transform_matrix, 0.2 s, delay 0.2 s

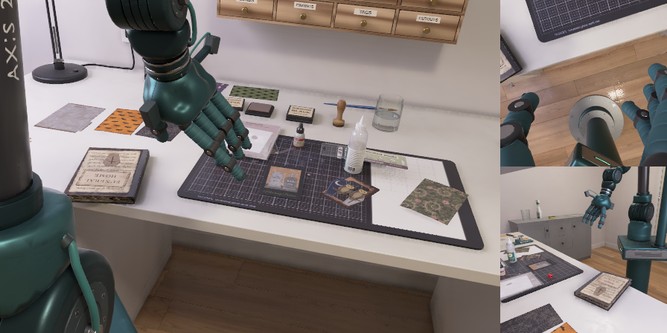R 314 266 206, 34 20 -92, 49 -87 -1, 106, tips 0 -61 147, 35 74 147, 12 74 147, -12 53 147, -35 104 128. Camera 20 -313 536, 50 71 -49, 84 -54 6
matrix: 0.805 0.488 0.338 0.314 0.443 -0.873 0.204 0.266 0.395 -0.015 -0.919 0.206; gripper: 0.106; thumb: 0.000 -0.061 0.147; index: 0.035 0.074 0.147; middle: 0.012 0.074 0.147; ring: -0.012 0.053 0.147; little: -0.035 0.104 0.128

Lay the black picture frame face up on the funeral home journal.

matrix: 0.770 0.559 0.306 0.394 0.522 -0.829 0.201 0.295 0.367 0.005 -0.930 0.194; gripper: 0.097; thumb: 0.000 -0.051 0.148; little: -0.035 0.103 0.129
